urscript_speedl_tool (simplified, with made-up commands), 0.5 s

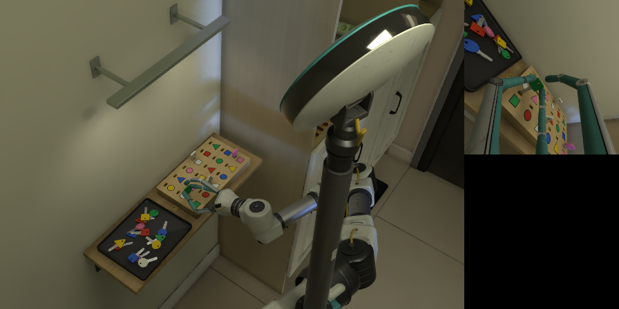R -102 1416 1125, -77 29 57, 41 -46 79, 25, tips 0 -20 200, 13 8 198, -18 11 200. Base. Camera 1514, 2 74 67, 100 -3 0

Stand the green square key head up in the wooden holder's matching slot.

speedl(in_tool([-0.014, -0.007, -0.007, -0.01, 0.03, 0.00]), a=5)
rq_move(240)
set_thumb([0.000, 0.000, 0.000])
set_index([0.000, 0.000, 0.000])
set_middle([0.000, 0.000, 0.000])
set_base([0.000, 0.000, 0.000])
